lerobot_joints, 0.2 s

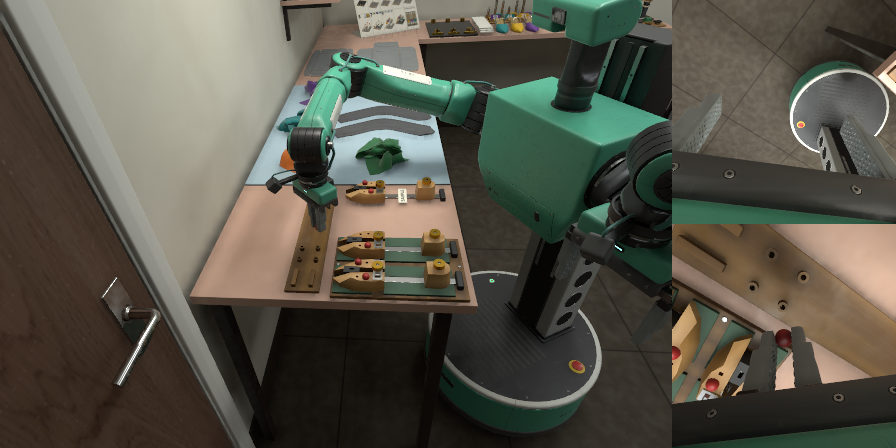R joints 110 27 -103 87 -73 86 42, 634 -107 907, 1 0 -100, 28 -96 0, 15. L joints 149 74 -114 117 120 -112 46, 398 399 1058, 0 0 -100, 0 -100 0, 110. Torso joints 453. Base. Camera 828 599 1492, -25 -74 -63, -93 37 -7
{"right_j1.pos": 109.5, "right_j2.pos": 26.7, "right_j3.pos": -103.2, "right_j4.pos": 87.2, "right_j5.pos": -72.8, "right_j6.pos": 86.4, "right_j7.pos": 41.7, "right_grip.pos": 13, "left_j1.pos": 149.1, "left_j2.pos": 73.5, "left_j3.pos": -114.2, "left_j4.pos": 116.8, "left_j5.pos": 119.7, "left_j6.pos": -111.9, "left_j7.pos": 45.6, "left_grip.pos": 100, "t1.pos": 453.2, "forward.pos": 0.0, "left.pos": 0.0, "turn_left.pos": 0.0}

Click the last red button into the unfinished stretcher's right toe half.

{"right_j1.pos": 110.2, "right_j2.pos": 27.8, "right_j3.pos": -102.1, "right_j4.pos": 93.8, "right_j5.pos": -72.3, "right_j6.pos": 86.4, "right_j7.pos": 34.7, "right_grip.pos": 0, "left_j1.pos": 149.0, "left_j2.pos": 73.5, "left_j3.pos": -114.3, "left_j4.pos": 116.8, "left_j5.pos": 119.6, "left_j6.pos": -111.8, "left_j7.pos": 45.6, "left_grip.pos": 100, "t1.pos": 453.9, "forward.pos": 0.0, "left.pos": 0.1, "turn_left.pos": 0.0}
